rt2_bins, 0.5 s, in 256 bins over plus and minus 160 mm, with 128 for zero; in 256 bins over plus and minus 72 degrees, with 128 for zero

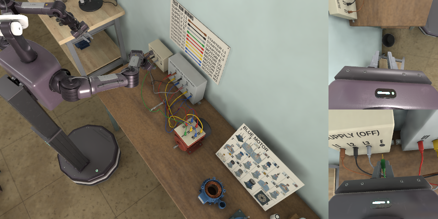R 684 -228 90, 56 -17 -81, -30 -95 0, 11. L 497 163 286, 33 -23 -92, -87 31 -39, 23. Base. Camera -195 -976 1520, 39 29 -87, 59 -80 0

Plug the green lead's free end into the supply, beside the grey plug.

0 133 126 125 128 128 128 254 128 128 128 128 128 128 201 128 128 128
